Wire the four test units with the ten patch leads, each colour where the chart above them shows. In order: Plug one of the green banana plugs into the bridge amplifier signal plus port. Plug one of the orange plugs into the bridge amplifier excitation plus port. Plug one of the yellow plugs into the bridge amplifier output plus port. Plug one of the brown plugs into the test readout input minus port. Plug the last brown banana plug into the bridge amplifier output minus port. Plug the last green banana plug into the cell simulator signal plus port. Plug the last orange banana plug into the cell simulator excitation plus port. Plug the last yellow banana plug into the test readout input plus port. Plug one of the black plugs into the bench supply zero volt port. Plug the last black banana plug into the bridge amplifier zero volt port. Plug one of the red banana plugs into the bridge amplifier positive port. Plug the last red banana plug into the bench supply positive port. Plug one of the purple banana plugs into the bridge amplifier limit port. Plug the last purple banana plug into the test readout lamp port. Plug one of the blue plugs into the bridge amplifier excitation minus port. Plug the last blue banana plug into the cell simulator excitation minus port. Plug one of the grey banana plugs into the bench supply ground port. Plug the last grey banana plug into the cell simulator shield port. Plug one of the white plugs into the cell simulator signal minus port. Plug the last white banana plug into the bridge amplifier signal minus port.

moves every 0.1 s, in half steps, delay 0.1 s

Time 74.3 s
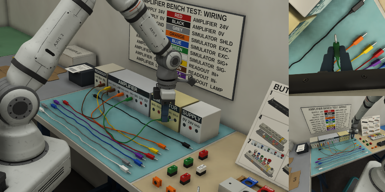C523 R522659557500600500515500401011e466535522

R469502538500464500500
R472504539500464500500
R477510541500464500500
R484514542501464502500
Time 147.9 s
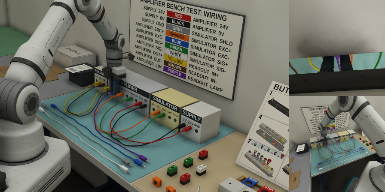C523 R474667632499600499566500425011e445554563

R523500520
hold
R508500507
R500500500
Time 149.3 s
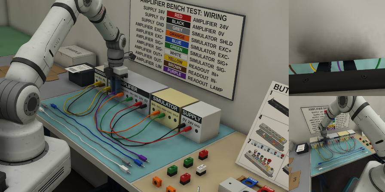C523 R475668633500600500566500425020e445554563

R492468486500502500500
R498460461500512500500
R508464435498524501503
R519478417498532501500
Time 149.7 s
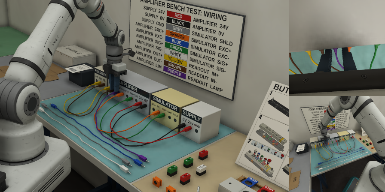C523 R474661627500600500561500421020e443546556

R526490407500536500500
R529498405500538500500
R529500405500538500500
R529500405498538501500
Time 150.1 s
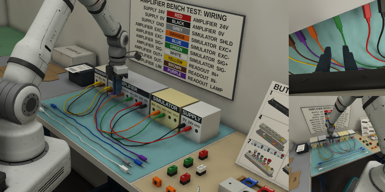C523 R479659607500600500537500407023e446537545

R527498406498538501500
R527498406499536498500
R529500405499536498500
R529500405500538500500
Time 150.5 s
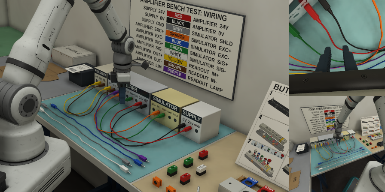C523 R485659589500600500513500401023e447532537

R530500407498538501500
R528500408498538501500
R527500406500538500500
R529500405499538498500
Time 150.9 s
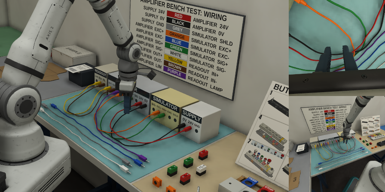C523 R491659566499600500480500402023e450527523

R529498405497536499500
R528500408498536501500
R528502408500538500500
R529506405499538498500
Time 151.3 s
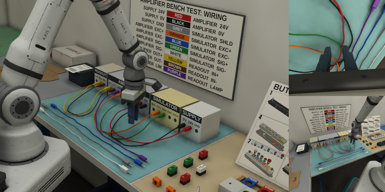C523 R497659545500600500454500411023e452525513

R528512408497538499500
R525522416498536501500
R523530426500532500500
R517530446499522498500
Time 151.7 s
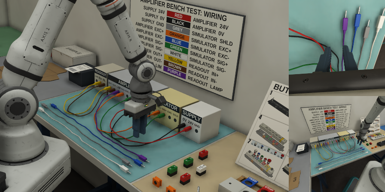C523 R503663525500600500431500428023e458525506

R509524467497512499500
R503512488
hold
R500500500500500500500
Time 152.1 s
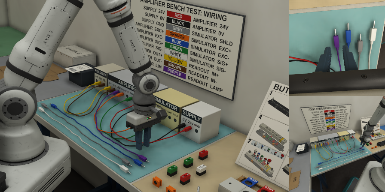C523 R505667519500600500425500434023e461527505

hold
hold
R500512500
R501524502500498500500
